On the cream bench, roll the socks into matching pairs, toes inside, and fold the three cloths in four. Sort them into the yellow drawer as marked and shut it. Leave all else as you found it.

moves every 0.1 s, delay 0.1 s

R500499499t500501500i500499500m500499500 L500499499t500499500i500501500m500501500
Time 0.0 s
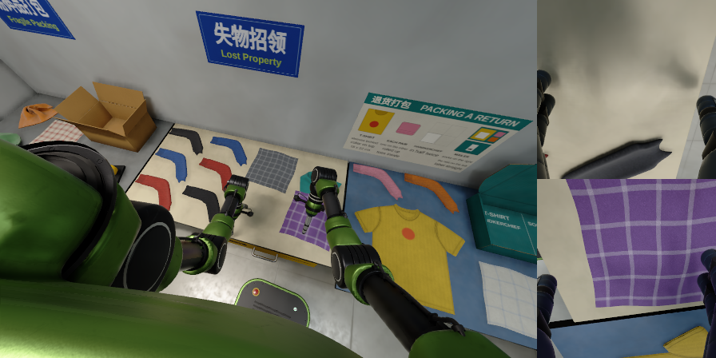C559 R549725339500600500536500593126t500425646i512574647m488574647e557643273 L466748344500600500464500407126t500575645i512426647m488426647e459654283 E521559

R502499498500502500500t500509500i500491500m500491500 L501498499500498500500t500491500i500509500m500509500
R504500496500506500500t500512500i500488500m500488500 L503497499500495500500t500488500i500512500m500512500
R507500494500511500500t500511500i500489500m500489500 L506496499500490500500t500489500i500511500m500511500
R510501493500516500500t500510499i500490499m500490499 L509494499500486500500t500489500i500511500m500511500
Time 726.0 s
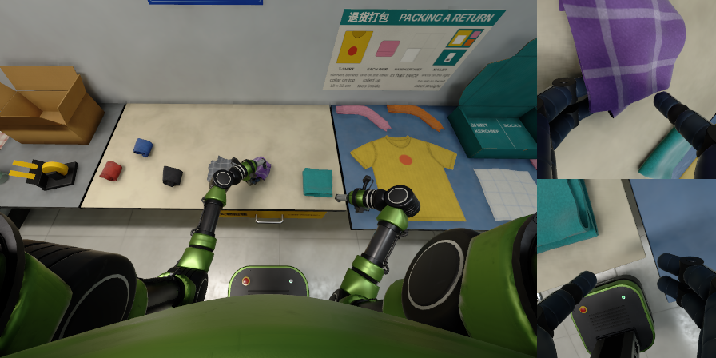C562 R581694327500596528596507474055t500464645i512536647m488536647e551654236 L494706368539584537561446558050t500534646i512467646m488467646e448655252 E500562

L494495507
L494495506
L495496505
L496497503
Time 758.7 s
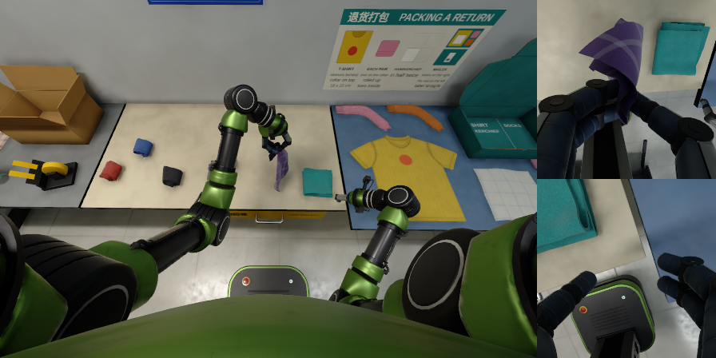C562 R581694327500596528596507474055t500464645i512536647m488536647e551654235 L511654362519598499598481492000t500506644i512494644m488493643e461643291 E500562

L480510501499498495500
L480508501500498496500
L479508500500498496500
L479508500500498496500
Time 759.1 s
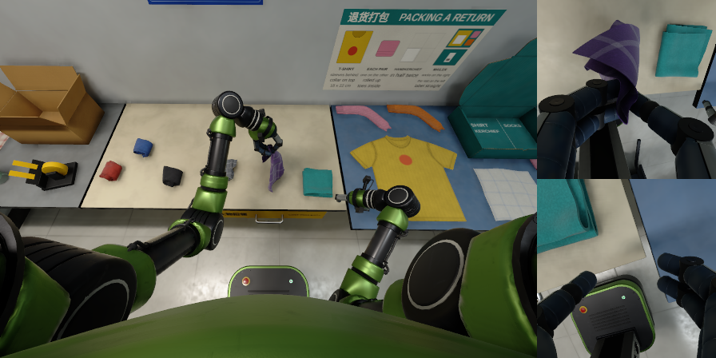C562 R581694327500596528596507474055t500464645i512536647m488536647e551654235 L505658363526597498596474494000t500506644i512494644m488493643e457645288 E500562

L479508500500498496500
L480509500500498497500
L481510500500499497500
L482511500500499498500
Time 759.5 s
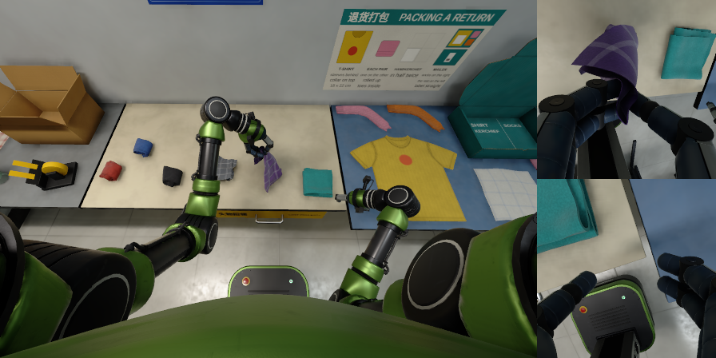C562 R581694327500596528596507474055t500464645i512536647m488536647e551654235 L498661364530595499595470497000t500506644i512494644m488493643e453647286 E500562

L483512500500499498500
L483513500
L483513500500499499500
L486511500
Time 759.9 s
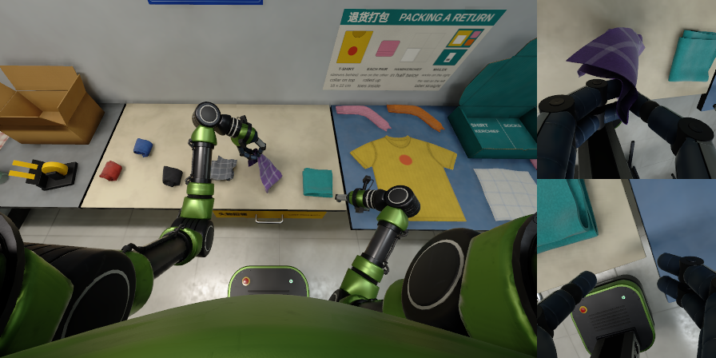C562 R581694327500596528596507474055t500464645i512536647m488536647e551654235 L492666364533594499594467498000t500506644i512494644m488493643e451648284 E500562

L489508499500500499500
L494504499
hold
L499500499
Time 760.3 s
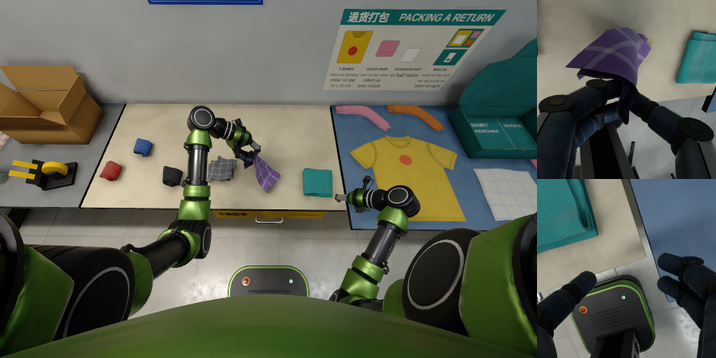C562 R581694327500596528596507474055t500464645i512536647m488536647e551654235 L488669364534594499594466498000t500506644i512494644m488493643e449648282 E500562

hold
hold
hold
hold
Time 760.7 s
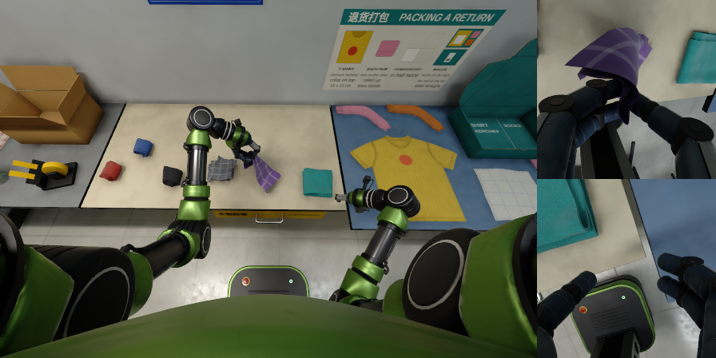C562 R581694327500596528596507474055t500464645i512536647m488536647e551654235 L487669364534594499594466498000t500506644i512494644m488493643e449648282 E500562

hold
hold
hold
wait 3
L498496501500499501500
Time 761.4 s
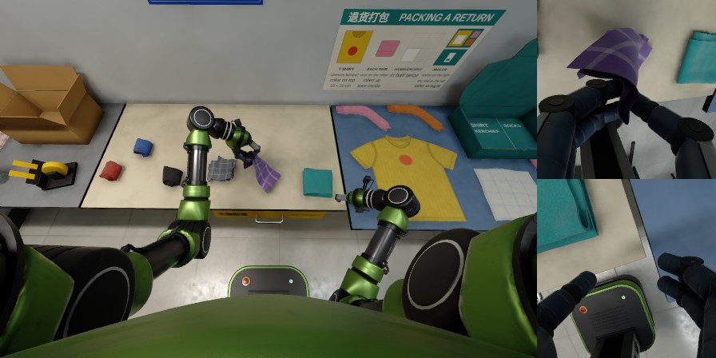C562 R581694327500596528596507474055t500464645i512536647m488536647e551654235 L487669364534594499594466498000t500506644i512494644m488493643e449648282 E500562

L495492503500499503500
L491486506500498505500
L488482507500498508500
L487479508500498509500
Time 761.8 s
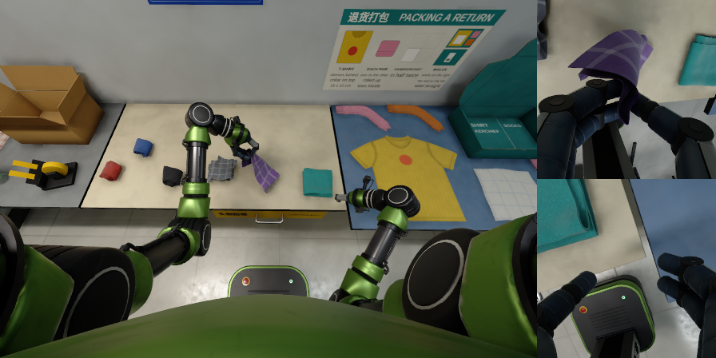C562 R581694327500596528596507474055t500464645i512536647m488536647e551654235 L485666366530595500595470500000t500506644i512494644m488493643e449648284 E500562

L487479509500498509500
L487479509500498509500
L487479510500498510500
L488479511500498512500
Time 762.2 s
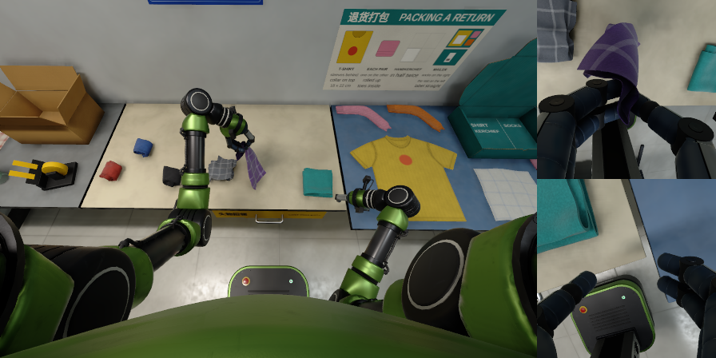C562 R581694327500596528596507474055t500464645i512536647m488536647e551654235 L481659369519598500598481502000t500506644i512494644m488493643e449645290 E500562

L489481513500499514500
L493485513500500516500
L497489512500500517500
L505499506500501516500
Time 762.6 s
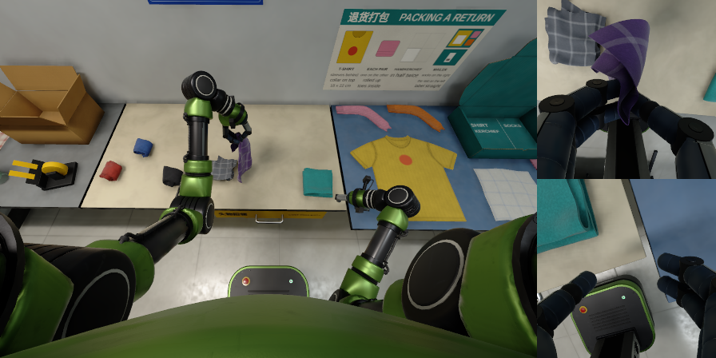C562 R581694327500596528596507474055t500464645i512536647m488536647e551654235 L477653374502600500600498503000t500506644i512494644m488493643e451641297 E500562

L512508499500501514500
L517515494500502513500
L519518492500502512500
L519518492500502511500
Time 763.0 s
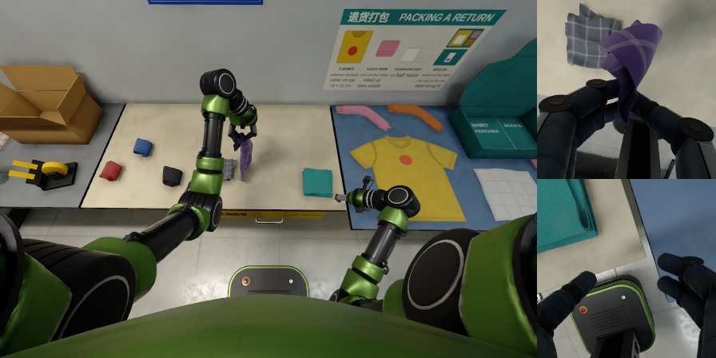C562 R581694327500596528596507474055t500464645i512536647m488536647e551654235 L480656374485599500599515502000t500506644i512494644m488493643e457639299 E500562

L519518493500502510500
L518518492500503509500
L517519492501503508500
L517518491501504507500
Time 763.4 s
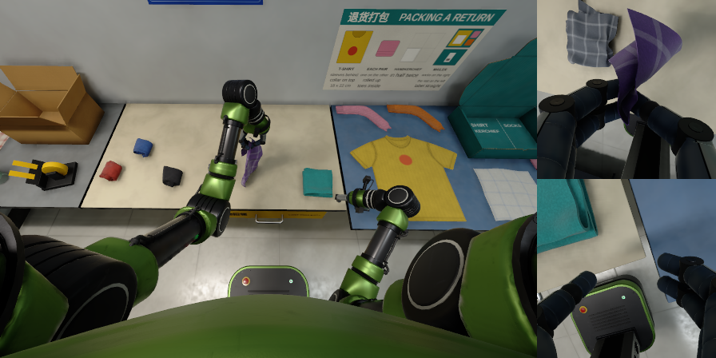C562 R581694327500596528596507474055t500464645i512536647m488536647e551654235 L487663372472596500596528499000t500506644i512494644m488493643e462640297 E500562

L517519491501503507500
L517518491500504507500
L517519491501504507500
L517518491501504507500
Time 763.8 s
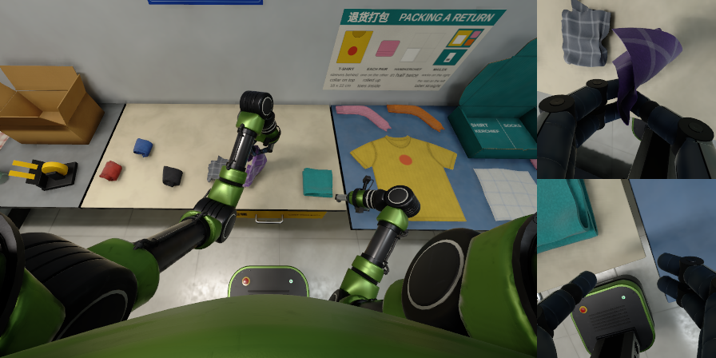C562 R581694327500596528596507474055t500464645i512536647m488536647e551654235 L493670369464593502593536495000t500506644i512494644m488493643e466641294 E500562

L517519491501503508500
L517518491501503508500
L517519491501503508500
L516519492501503507500
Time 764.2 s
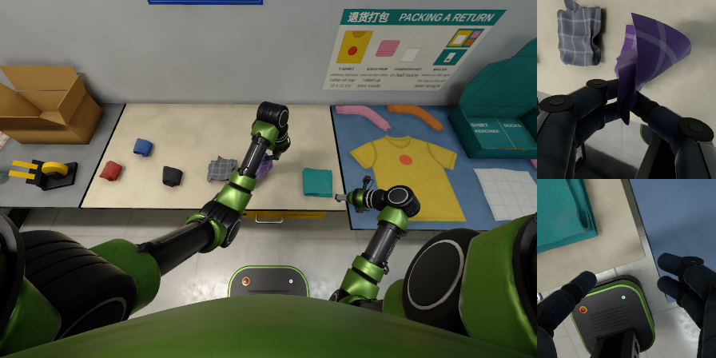C562 R581694327500596528596507474055t500464645i512536647m488536647e551654235 L499676366455589505589545491000t500506644i512494644m488494643e470641291 E500562

L516519491501503507500
L516519491501502507500
L516519491501502507500
L516519492501502507500
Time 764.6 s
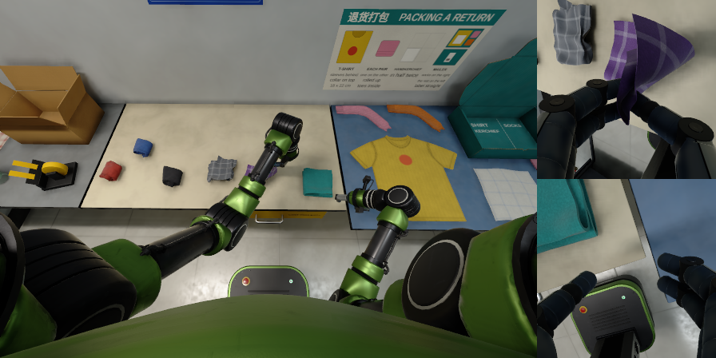C562 R581694327500596528596507474055t500464645i512536647m488536647e551654235 L504683364447585507584553489000t500506644i512494644m488494643e473641289 E500562

L517519491501503507500
L517519491502503507500
L516519491502503508500
L516518491502502507500
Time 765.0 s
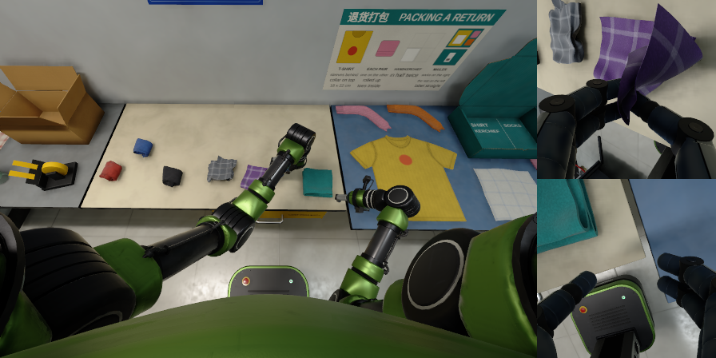C562 R581694327500596528596507474055t500464645i512536647m488536647e551654235 L510690361440579510578561487000t500506644i512494644m488494643e478640288 E500562

L517518491501501507500
L517518491501500506500
L518518492501500506500
L518518492502500506500
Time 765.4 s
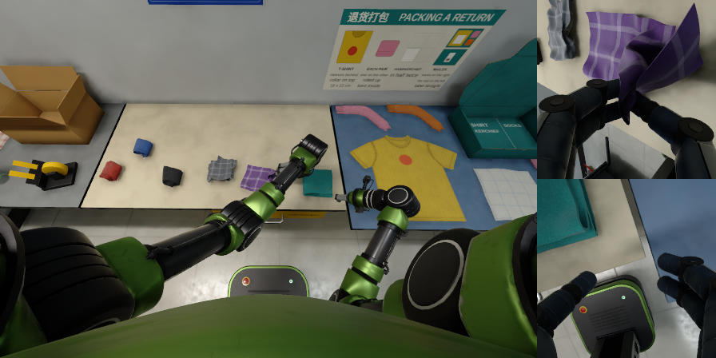C562 R581694327500596528596507474055t500464645i512536647m488536647e551654235 L516697358433573512572568487000t500506644i512494644m488494643e483637289 E500562

L517517492501500507500
L514514493501500505500
L511510494501500504500
L506506496
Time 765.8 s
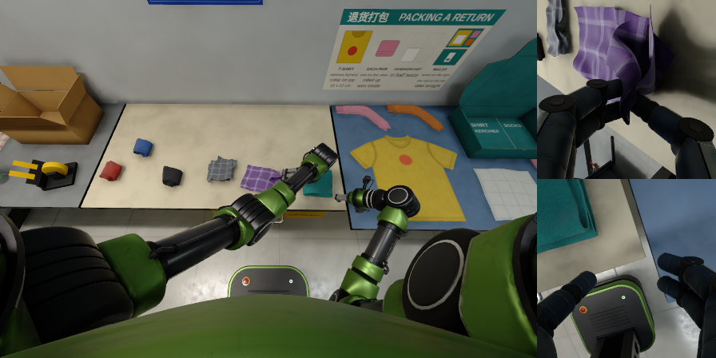C562 R581694327500596528596507474055t500464645i512536647m488536647e550654235 L522703356427568512567574489000t500506644i512494644m488494643e491632291 E500562

hold
hold
hold
L499499499500500497500t500511502i500490503m500491504
L500498499499500496500t500522502i500479503m500480504
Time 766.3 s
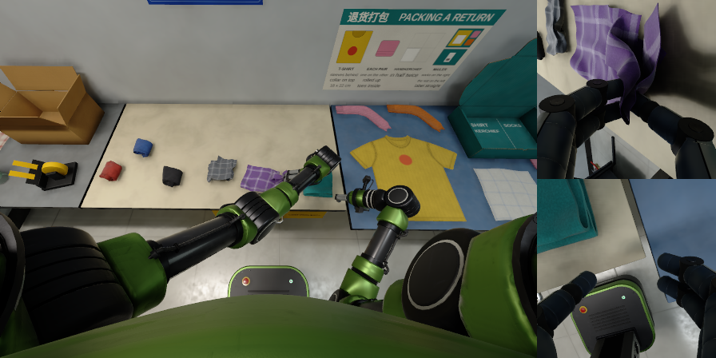C562 R581694327500596528596507474055t500464645i512536647m488536647e550654235 L523704355427567513566575489000t500506644i512494644m488494643e493630292 E500562

L500497499499500494500t500528501i500473502m500473504
L499497499499500494500t500516500i500484500m500484501
L499498498499500494500t500504500i500495500m500495500
L500497499499500494500
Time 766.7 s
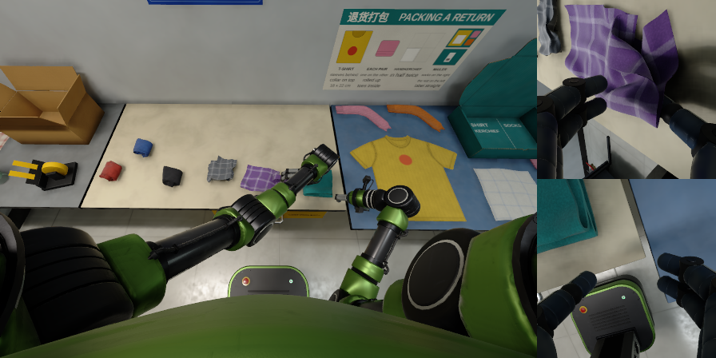C562 R581694327500596528596508474055t500464645i512536647m488536647e550654235 L524704355431571512570570488041t500530645i512472647m488472647e490633291 E500562

L500498499499500494500t500497500i500502500
L500497500499500494500
L500497499499500494500m500501500
L500497499499500494500
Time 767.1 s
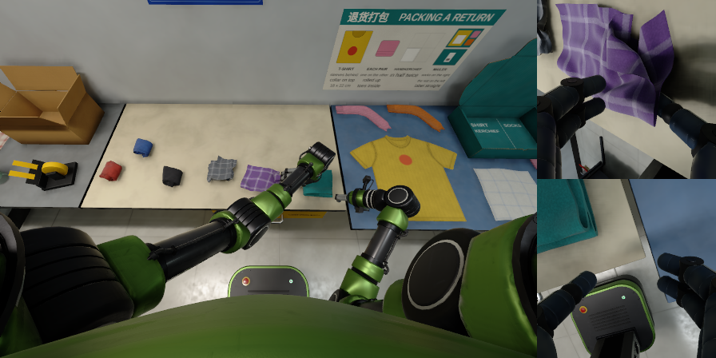C562 R581694327500596528596508474055t500464645i512536647m488536647e550654235 L524703355436576511575565487037t500528645i512473647m488473647e488635289 E500562

hold
hold
hold
L502497499500500498500
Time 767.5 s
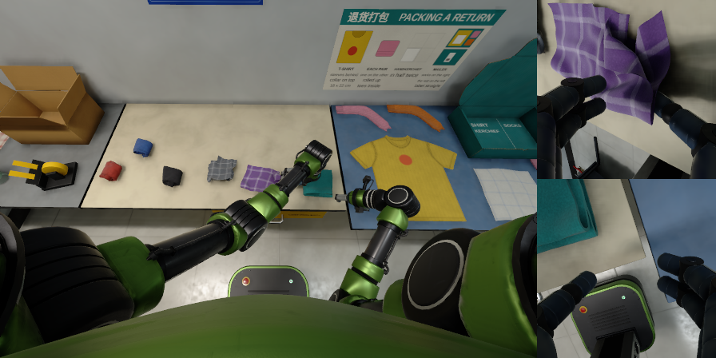C562 R581694327500596528596508474055t500464645i512536647m488536647e551654235 L525703355440579511578561487036t500527645i512474647m488474647e486636289 E500562

L505494498499500496500
L508489498499500493500
L510485498499500491500
L509482500498500487500
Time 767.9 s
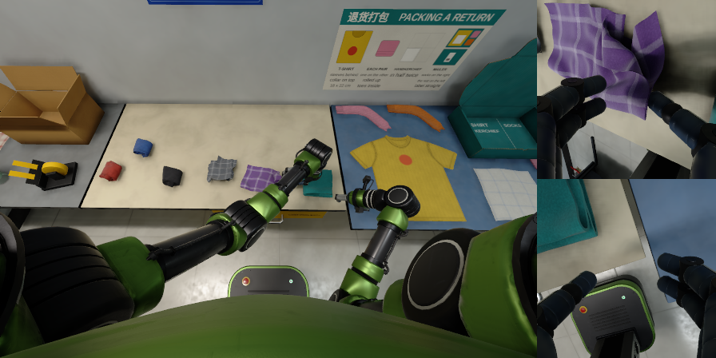C562 R581694327500596528596508474055t500464645i512536647m488536647e550654235 L526701355444582510581557486036t500527645i512474647m488474647e485637288 E500562

L505480502497500485500
L500479505497500482500
L496478507497500481500
L493478508497500481500
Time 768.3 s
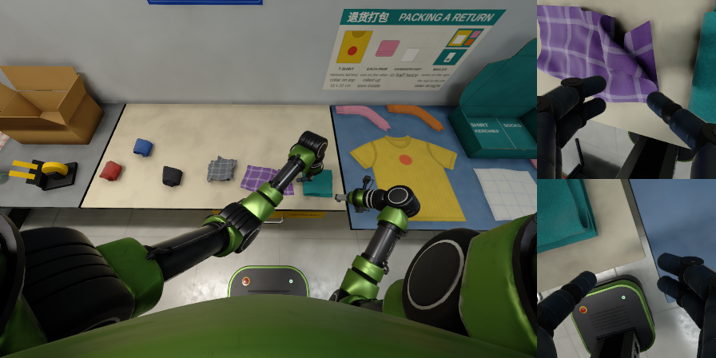C562 R581694327500596528596508474055t500464645i512536647m488536647e550654235 L529695356459591508589542484036t500527645i512474647m488474647e481639288 E500562

L492478508497500482500
L493482506497500484500
L495486505498500488500
L497492502499500493500
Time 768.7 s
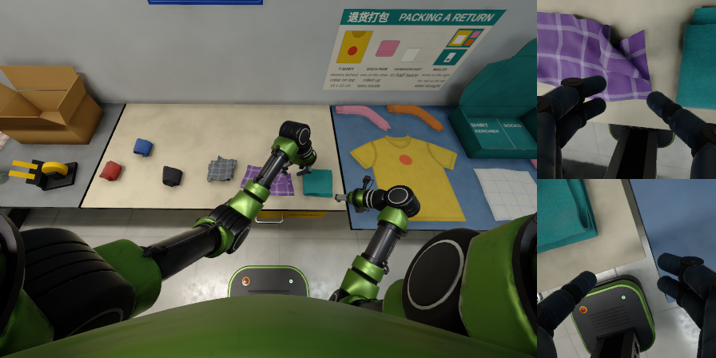C562 R581694327500596528596508474055t500464645i512536647m488536647e551654235 L528688359480598504596521483036t500527645i512474647m488474647e475641288 E500562

L498496501499500497500
hold
hold
hold
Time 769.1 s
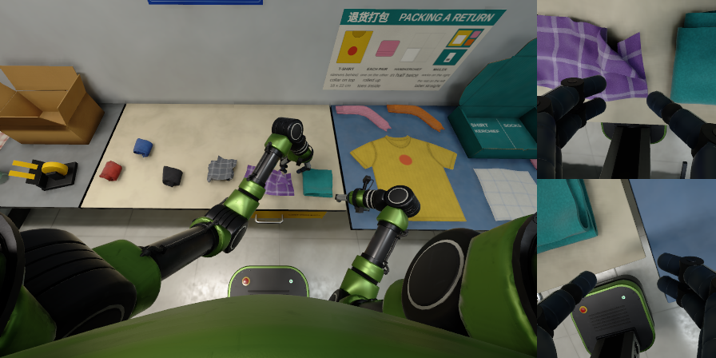C562 R581694327500596528596508474055t500464645i512536647m488536647e551654235 L527686360486599503597514483036t500527645i512474647m488474647e473642288 E500562

L497501499501497498500t500504500i500496500m500496500
L495502499501494495500t500513500i500487500m500487500
L492503499501490492500t500521500i500479500m500479500
L490503500502487490500t500526500i500474500m500474500
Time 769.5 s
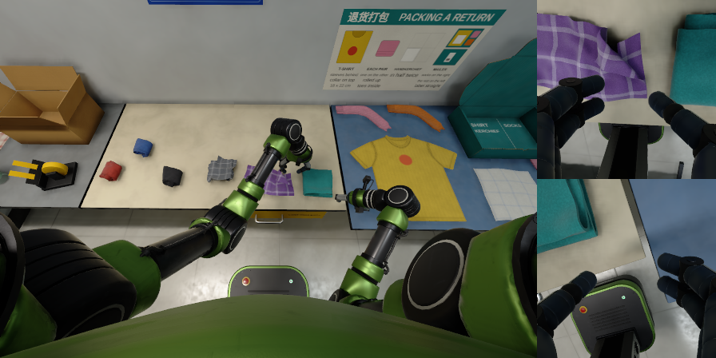C562 R581694327500596528596508474055t500464645i512536647m488536647e550654235 L527686360488599503598512486044t500531645i512470647m488470647e472643287 E500562

L489505499502485489500t500521500i500478500m500478500
L489505500503484488500
L489505500503484488500m500494499
L488505500503484488500
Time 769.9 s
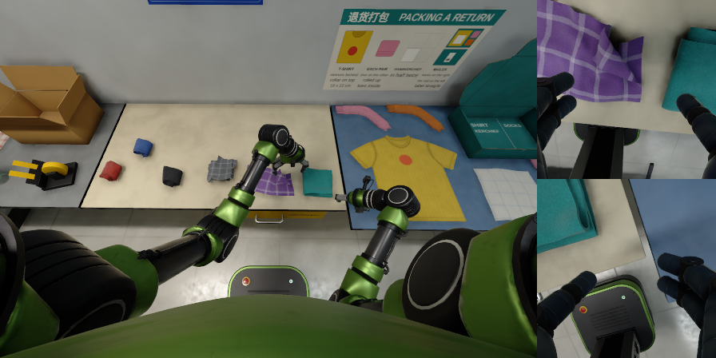C562 R581694327500596528596508474055t500464645i512536647m488536647e551654235 L524688360500600504600500503096t500557646i512444647m488444647e466647282 E500562

L488505499503484488500
L489505499502484488500
L489505499502484488500
L489505500503484488500
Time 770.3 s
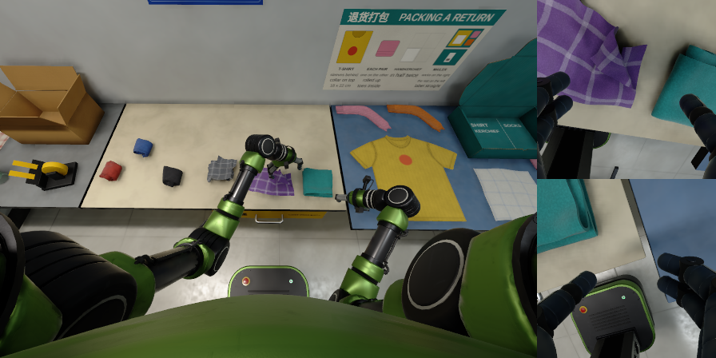C562 R581694327500596528596508474055t500464645i512536647m488536647e551654236 L520690360514599508596485522099t500559646i512442647m488442647e460651274 E500562

L489506500503484489500
L490507499503484489500
L491509499503485489500
L492512499503487489500
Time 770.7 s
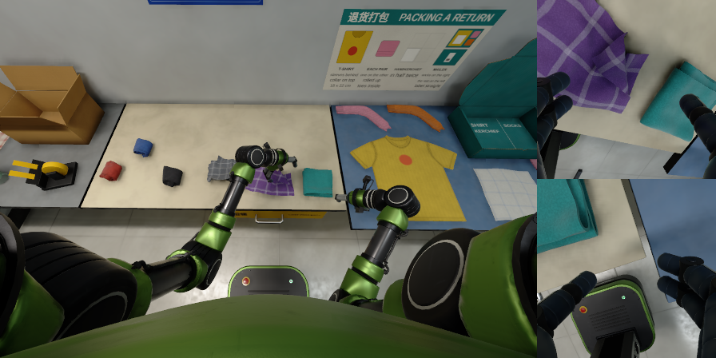C562 R581694327500596528596507474055t500464645i512536647m488536647e551654236 L517692361525596515587471540099t500559646i512442647m488442647e455653266 E500562

L495519499503492492500
L498526499503496494500
L500526500502499496500
L500521500502500497500
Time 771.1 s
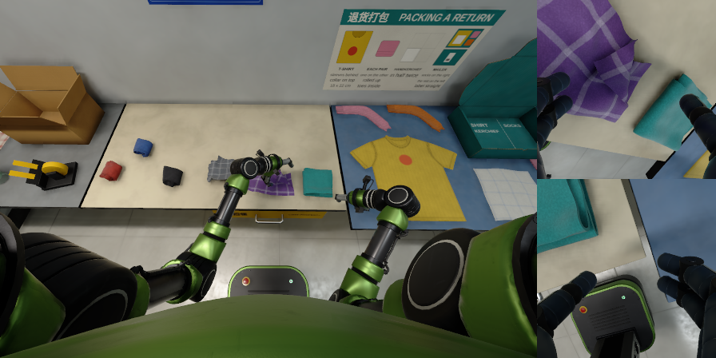C562 R581694327500596528596507474055t500464645i512536647m488536647e551654236 L516698361533592521578460548100t500559646i512442647m488442647e453654260 E500562

L500512499
hold
hold
hold
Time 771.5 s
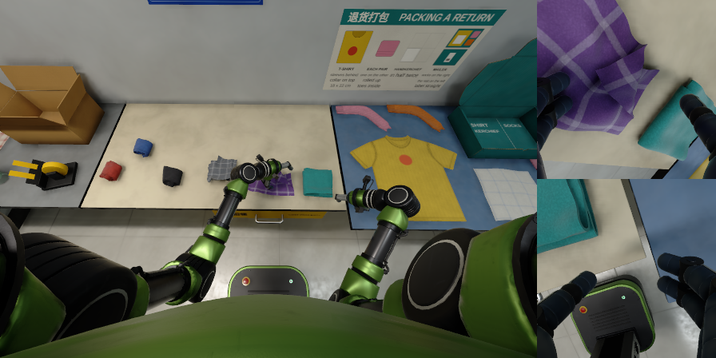C562 R581694327500596528596507474055t500464645i512536647m488536647e551654236 L516704361536591523577458548100t500559646i512442647m488442647e452654259 E500562

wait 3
L500499500
hold
hold
L500499499
hold
hold
L502499501
L504499502
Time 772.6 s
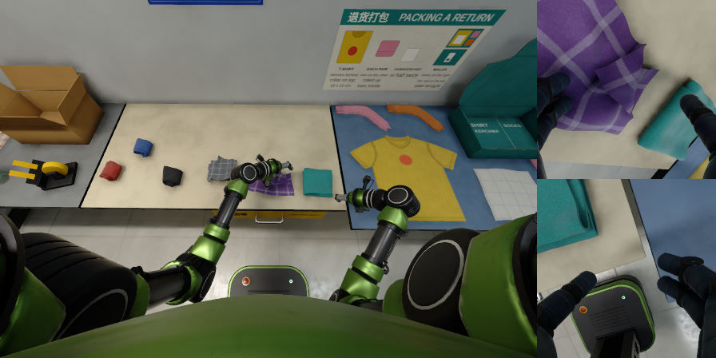C562 R581694327500596528596507474055t500464645i512536647m488536647e551654236 L516704361536591523577458548100t500559646i512442647m488442647e452654259 E500562

L508499505
L510499507
L512499508
L512499508
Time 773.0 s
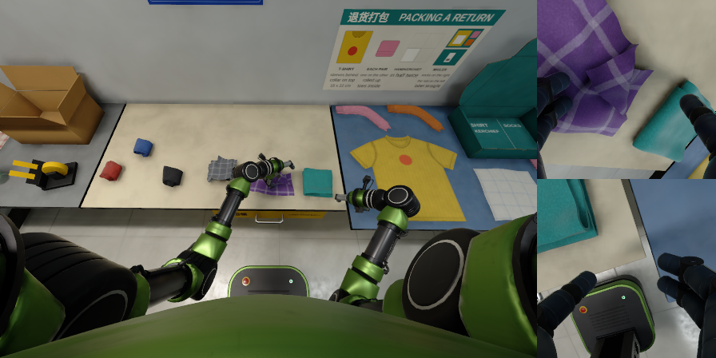C562 R581694327500596528596507474055t500464645i512536647m488536647e551654236 L518703363536591523577458548100t500559646i512442647m488442647e453654262 E500562

L512499507
L511498508
L511498507
L512497508500500500500
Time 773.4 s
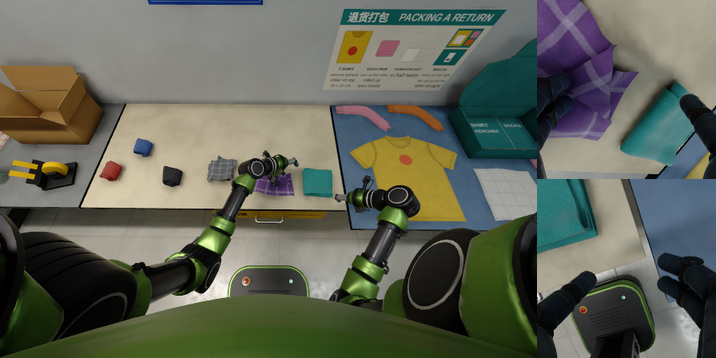C562 R581694327500596528596507474055t500464645i512536647m488536647e551654236 L523703366536591523577458548100t500559646i512442647m488442647e455653265 E500562

L512496508499500501500
L511495508
L511494508
L511496507499500501500
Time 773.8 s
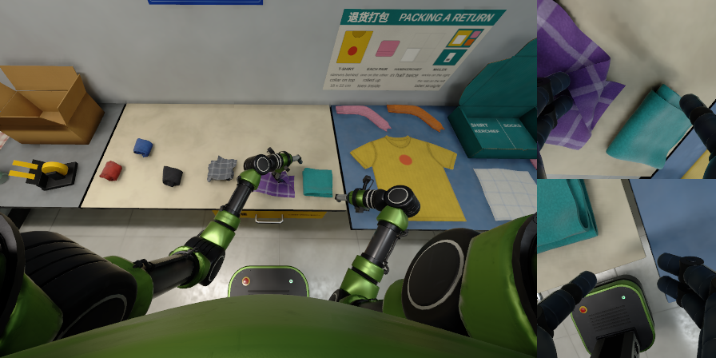C562 R581694327500596528596507474055t500464645i512536647m488536647e551654236 L527702369535591522577459548100t500559646i512442647m488442647e458652270 E500562

L512495507499500502500
L512496507
L512496508499500502500
L511498508499500502500
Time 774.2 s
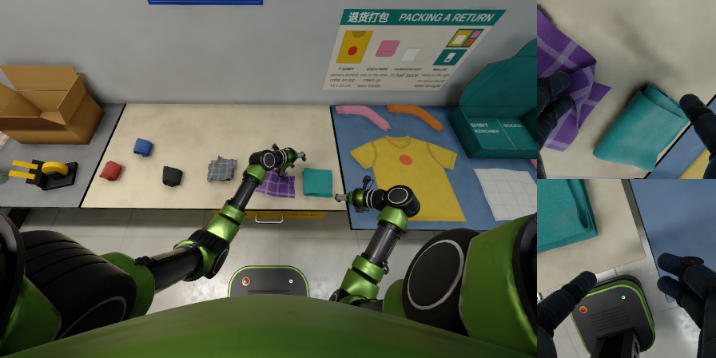C562 R581694327500596528596507474055t500464645i512536647m488536647e551654236 L531701372533592521578461549100t500559646i512442647m488442647e461650274 E500562

L511499508499500502500
L512501507499500502500
L512501508499500502500
L511501507499500502500
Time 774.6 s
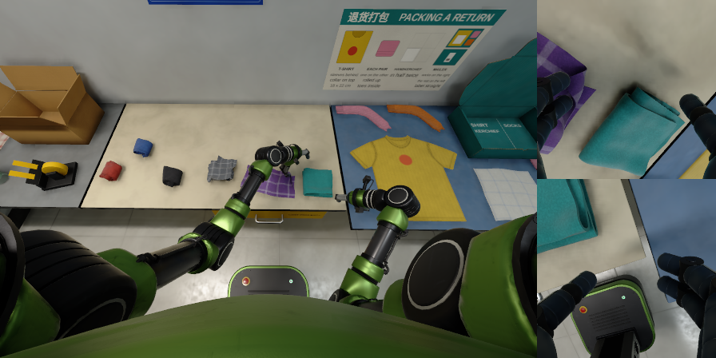C562 R581694327500596528596507474055t500464645i512536647m488536647e551654235 L535701375531593520579463549100t500559646i512442647m488442647e464648279 E500562

L509496507499500502500
L507492506499500503500
L504487505498500503500
L502485503498500503500
